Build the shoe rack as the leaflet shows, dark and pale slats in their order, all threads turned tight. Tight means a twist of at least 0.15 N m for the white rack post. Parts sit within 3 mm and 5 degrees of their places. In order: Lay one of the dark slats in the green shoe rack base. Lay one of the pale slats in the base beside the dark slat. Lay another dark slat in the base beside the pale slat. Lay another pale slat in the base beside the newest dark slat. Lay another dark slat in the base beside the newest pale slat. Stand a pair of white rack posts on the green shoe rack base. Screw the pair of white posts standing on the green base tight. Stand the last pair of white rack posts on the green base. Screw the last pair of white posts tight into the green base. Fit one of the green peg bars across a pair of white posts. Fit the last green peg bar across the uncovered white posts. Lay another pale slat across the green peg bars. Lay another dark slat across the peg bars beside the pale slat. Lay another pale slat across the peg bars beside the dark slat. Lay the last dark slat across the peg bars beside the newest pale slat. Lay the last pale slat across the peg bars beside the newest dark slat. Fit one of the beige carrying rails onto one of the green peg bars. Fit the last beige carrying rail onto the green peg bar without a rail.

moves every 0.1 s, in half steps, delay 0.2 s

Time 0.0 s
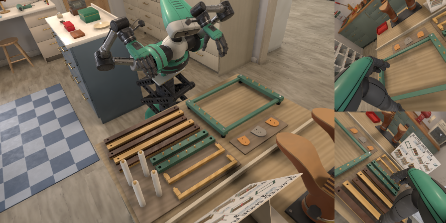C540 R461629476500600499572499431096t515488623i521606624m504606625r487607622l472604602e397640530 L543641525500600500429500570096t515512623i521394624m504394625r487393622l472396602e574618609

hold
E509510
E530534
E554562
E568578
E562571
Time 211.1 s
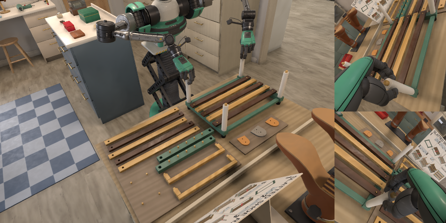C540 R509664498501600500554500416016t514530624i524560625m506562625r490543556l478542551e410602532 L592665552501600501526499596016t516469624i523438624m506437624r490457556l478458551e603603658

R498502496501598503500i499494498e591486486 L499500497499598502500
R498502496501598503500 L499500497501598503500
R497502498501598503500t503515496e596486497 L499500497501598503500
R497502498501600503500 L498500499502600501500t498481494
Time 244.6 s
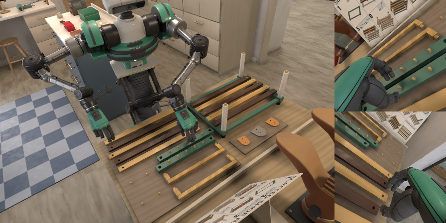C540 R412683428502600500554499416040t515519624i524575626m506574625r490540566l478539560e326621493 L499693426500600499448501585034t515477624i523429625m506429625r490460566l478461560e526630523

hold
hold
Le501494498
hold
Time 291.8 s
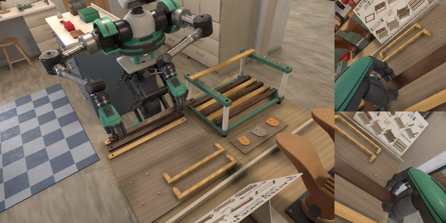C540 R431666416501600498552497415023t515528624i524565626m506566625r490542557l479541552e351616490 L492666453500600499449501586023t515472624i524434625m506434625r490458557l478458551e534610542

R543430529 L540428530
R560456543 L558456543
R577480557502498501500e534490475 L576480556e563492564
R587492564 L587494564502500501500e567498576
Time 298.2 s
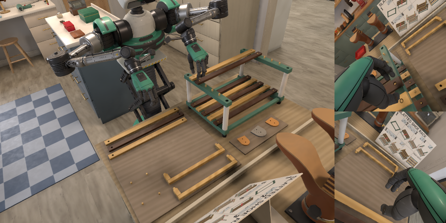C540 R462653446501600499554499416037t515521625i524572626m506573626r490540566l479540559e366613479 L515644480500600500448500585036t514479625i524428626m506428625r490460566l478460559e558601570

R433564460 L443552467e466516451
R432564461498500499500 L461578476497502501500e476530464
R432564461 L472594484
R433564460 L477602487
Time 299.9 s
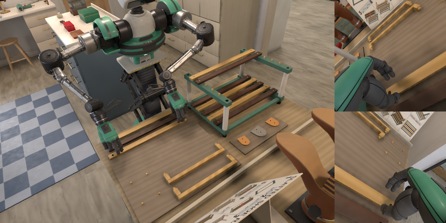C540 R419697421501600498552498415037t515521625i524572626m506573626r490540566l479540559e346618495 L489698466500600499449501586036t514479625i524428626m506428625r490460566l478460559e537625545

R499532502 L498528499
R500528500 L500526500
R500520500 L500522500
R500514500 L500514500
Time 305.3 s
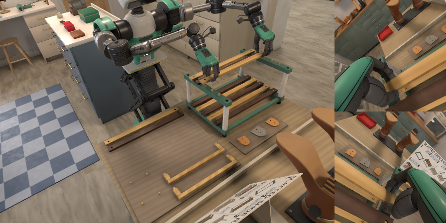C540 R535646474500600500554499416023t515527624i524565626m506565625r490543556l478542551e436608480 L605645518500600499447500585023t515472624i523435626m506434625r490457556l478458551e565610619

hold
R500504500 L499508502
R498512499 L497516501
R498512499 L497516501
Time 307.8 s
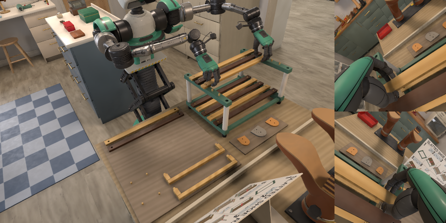C540 R535652474501600500555499416028t515524625i524567626m506567625r490543556l478542551e436612480 L605652518501600499446501584028t515475625i524433626m507432625r490457556l478458551e565611620

R488466499t500498499i499503499r500498506l500498505 L482464498r500502506l500501504
R477462494m500501500r500499504 L466460489502502501500r500501504l501503504
R455470484500502500500t500501500l500500502 L441470477r500501506l501502504
R433482474r500498503l501500502e440490472 L417484466r500501505l501501503
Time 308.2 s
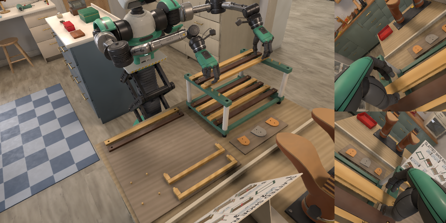C540 R534646474501600499555499416036t515521624i524572625m506572625r490541560l478539555e436610479 L603646518501600499446501584036t515479625i524428626m507428625r490459560l478459555e565611620

R419492470r500498503e425496469 L403494461500500500500t500499500r500501503
R411496467r500499503e414502471 L396498461r500500502l500500502
R409500468r500500502l500500502e410506476 L396500461r500500501
R410500469e413506483 L396500461
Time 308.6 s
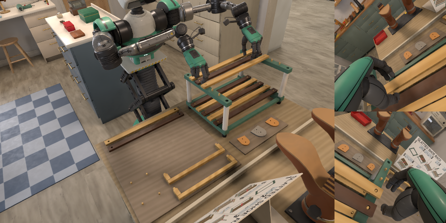C540 R519643469501600499554498416036t515521624i523572625m506572625r490539564l479539557e424608474 L584643511500600500447500585036t515479625i524428626m507428625r490460565l479461558e566609617

R410500469r500501501l500500502e411506489 L397500460
R411500467r500501501e410506495 L399500461500502500500
R410500466e410506502 L396500461
R409500468e408506508 L396500461
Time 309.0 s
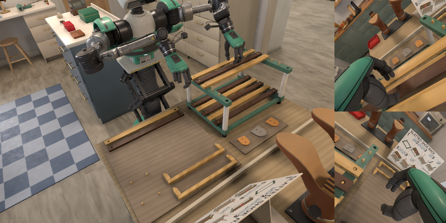C540 R499643462502600499554498416036t515521624i523572625m506572625r490540565l479539559e403609471 L562643503500600500447500585035t515478625i524428626m507428625r490460566l478461559e567608609

R412504470e413504514 L396498461
R415514469 L396500461
R421526471 L399500461499502502500e484484420
R424542473 L399500461e478482418
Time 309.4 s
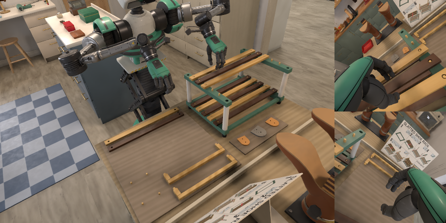C540 R479644455501600499554498416036t515521624i523572625m506572625r490540566l479539560e383611473 L539643495500600500447501585035t515478625i524428626m507428625r490460566l478461559e566605595

R429552474 L399498461e470482412
R430556475500502500500 L396498461e462486409
R430560475 L398502462e457488413
R430560475 L402504463498500499500e450490416
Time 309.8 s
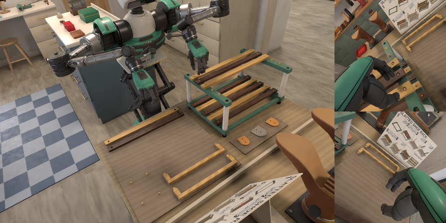C540 R463653450501600499554498416036t515521624i523572625m506573625r490540566l479539560e366614479 L516643487500600500448500585035t515478625i524428626m507428625r490460566l478461559e561602577

R430560475 L415522469e454502428
R430558475 L432544476e464510447
R432560476 L456572483
R432558476498502499500 L472592491
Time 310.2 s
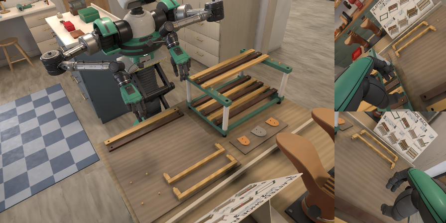C540 R448667444501600499553498415036t515521624i523572625m506573625r490540566l479539560e353616488 L496647481500600499448501585035t515478625i524428626m507428625r490460566l478461559e551600559

R430560475 L483606496
R430558475 L486608496e490548483
R430560475 L486608496500502500500e487546484
R432560476 L483606496e482550483
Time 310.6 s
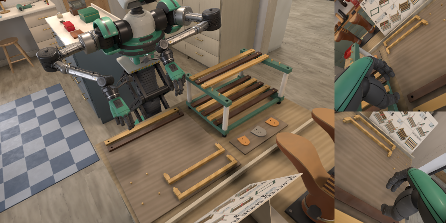C540 R432680439501600498553498415036t515521624i523572625m506573625r490540566l479539560e344616497 L490667479500600499448501585035t515478625i524428626m507428625r490460566l478461560e546608552

R440556479 L485600497e481550485
R451552484 L489590498e482544488
R471540490 L494564498
R486524496498502499500 L498538499
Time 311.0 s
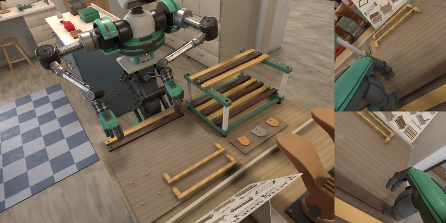C540 R418693435501600498553498415036t515521624i523572625m506573625r490540566l479539560e340615502 L486690478500600500449500586035t515478625i524428626m507428625r490460566l478461560e542619548

R496510499 L500516500
R500502500499500502500
hold
hold
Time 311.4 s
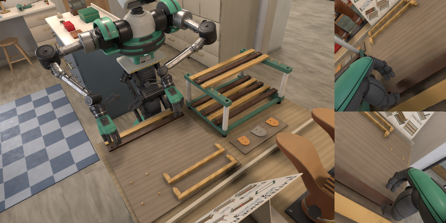C540 R415697433502600498552497415036t515521624i523572625m506573625r490540566l479539560e340615503 L486697477500600499449501586035t515478625i524428626m507428625r490460566l478461560e540624547

R500512500 L500512500
R502526501 L503526499497500501500
R502532501501500498500 L503530499
R500528500 L503526499
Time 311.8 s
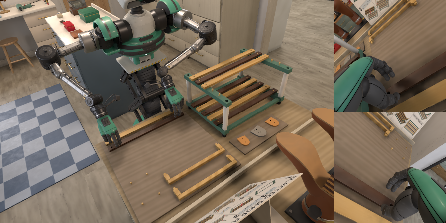C540 R415699433501600498552497415036t515521624i523572625m506573625r490540566l479539560e340615502 L486699477500600499449501586035t515478625i524428626m507428625r490460566l478461560e540625547

R500522500 L500522500
R500514500 L500516500
hold
R500502500
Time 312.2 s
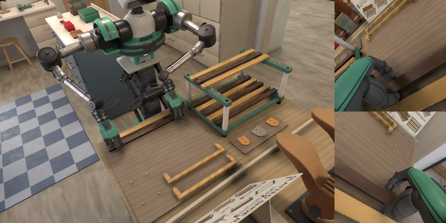C540 R416705433502600498552497415036t515521624i523572625m506573625r490540566l479539560e342617500 L486705477500600498449501586035t515478625i524428626m507428625r490460566l478461560e539628548

R500500500
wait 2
Rt501500500
Rt500505500i500496500m500495500 Lt500494500i500506500m500505500
hold
Rt500505500m500495500 Lt500494500i500506500m500505500
Rt500505500i500496500m500495500 Lt500494500i500506500m500505500
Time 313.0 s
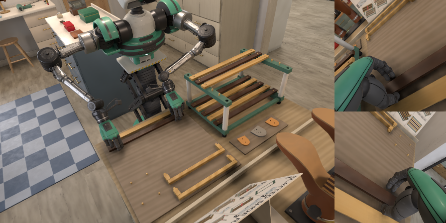C540 R416705433502600498552497415034t515522624i523571625m506571625r490540566l479539560e342617500 L486705477500600498449502586033t515477625i524429626m507429625r490460566l478461560e539629548

Rt500505500m500495500 Lt500500499i500501500m500505500
Rt500501500i500496501m500501500 Lt501493498i499504499m499502499
Rt500502499i500501500m500499499 Lt501485496i499506498m499504498r500500497l501500497
Rt501509498i500498499m500496498r500500499l500500499 Lt502479494i499508497m499506497
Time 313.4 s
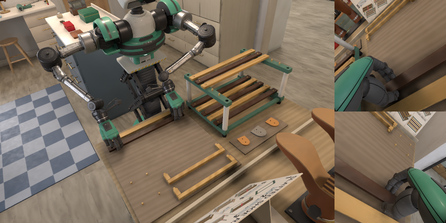C540 R416705433502600498552497415026t515526625i523566625m506566626r490540566l479539560e342617500 L486705477500600498449502586025t515474625i524434626m507434626r490460566l478461560e539629548

Rt501516496i499495498m500492498r500500497l501500497 Lm500507497r500500497
Rt502519495i499492498m499491497 Li499510497m500508497r500500497l501499498
R500494500m499491497r500500497l501501497 L499494502t502482495l501499498
R500482500r500500497l501500497 L499482502r500500497l500500498e501484498
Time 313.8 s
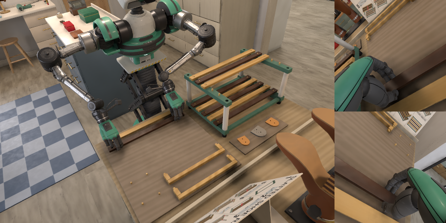C540 R416705433502600498552497415024t515527624i524566625m507566625r490540565l479539558e342617500 L486705477500600498449502586023t515472624i524434625m506434625r490460563l479461557e539629548

R500462500r500500497l500500498 L499462502r500500497l500500498
R501438503r500500497l500500498 L502438501
R507418504 L505418503502500501500r500499497l500499498
R511404505r500501497l500501498 L511402505e519448511
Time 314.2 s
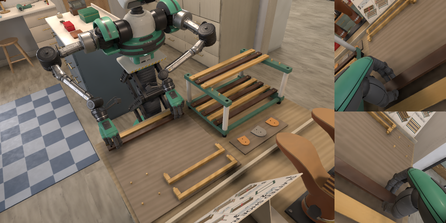C540 R416702433502600498552497415023t515528624i523566625m506566625r491540561l479539555e341616501 L486701477500600498449502586023t515472624i524434625m506434625r490460560l479460554e540626548

R514396504502500501500 L514398504e520444513
R515394503 L514394504t501482495r499499499l500499499e517446514
R515394503r499501499l500501499 L515394503e514450514
R516394506 L515394503e512454515
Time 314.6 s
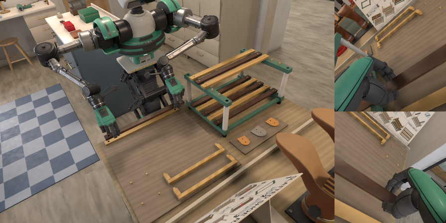C540 R418682434501600498552497415023t515528624i523566625m506566625r491541558l479540553e338612506 L488682478499600498449501586023t515472624i524434625m506434625r490459557l478459552e544616550

R517394504 L517394504r500498499e511450519
R521396505r500501499l500501499 L520398506
R533412508 L530412508
R552438513 L552438513
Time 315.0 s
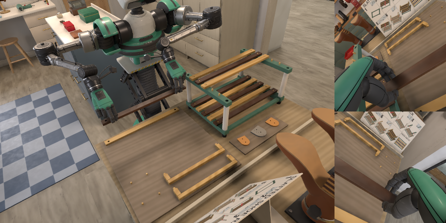C540 R421659435501600498552498415023t515528624i523566625m506566625r490542557l478541552e338612506 L491659479500600498449501586023t515472624i524434625m506434625r490458556l478458551e547605554

R574462519 L574462519
R593482524 L591484525
R602494528501498503500 L601496529502498501500e542506574
R604498529e573502434 L604500529e537506578
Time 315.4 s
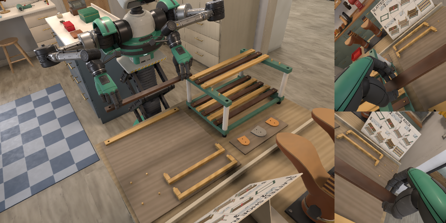C540 R431644438502600499552498415023t515528624i523566625m506566625r490542556l478542551e343612498 L502644481500600499449501586023t515472624i524434625m506434625r490457556l478458551e553600562

R604500529 L604500529e532512577
R602500528 L603500530e526514576
R604500529 L603500530e520512571
R605498527 L604498529501500498500e516514569
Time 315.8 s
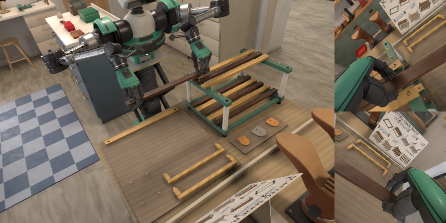C540 R454644443500600499553499415023t515528624i523566625m506566625r490542556l478542551e359613484 L525644487499600499448500585023t515472624i524434625m506434625r490457556l478458551e562603579

R604500529 L604500529e511510563
R602500528 L604500529
R602498528 L603498530
R602498528 L603498530500498500500
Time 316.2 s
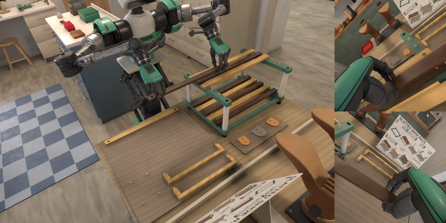C540 R477644449500600499553499415023t515528624i523566625m506566625r490542556l478542551e379613474 L547644492500600500448500585023t515472624i524434625m506434625r490457556l478458551e566605594

R602498528500498500500e600492498 L603498530
R604500529e600490505 L603498530
R604500529e602492513 L603498530
R602500528t501517495i499492498r500501500e599494521 L601500529
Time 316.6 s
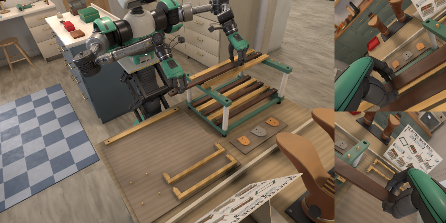C540 R500644454500600500554500416023t515528624i523566625m506566625r490542556l478542551e402612471 L570644498500600500447500585023t515472624i524434625m506434625r490457556l478458551e567608604

R603496526e598490530 L602498528
R603498526499500497500e600492538 L601500529
R594500525e588494542 L593500526
R578506521e570498540 L576504522
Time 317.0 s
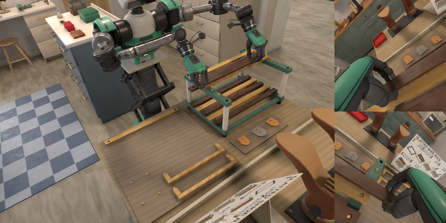C540 R522644460500600500554500416023t515528624i523566625m506566625r490543556l478542551e425610475 L593644504500600500447500585023t515472624i524434625m506434625r490457556l478458551e567609608

R554510512 L552508516
R530512506 L528510509501498498500
R511508502 L511506502
hold
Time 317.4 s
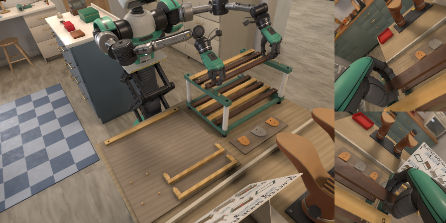C540 R540645464500600500554500416023t515528624i523566625m506566625r490543556l478542551e441610483 L610645508499600500447500585023t515472624i524434625m506434625r490457556l478458551e567609607

hold
hold
hold
R499506502 L499506502
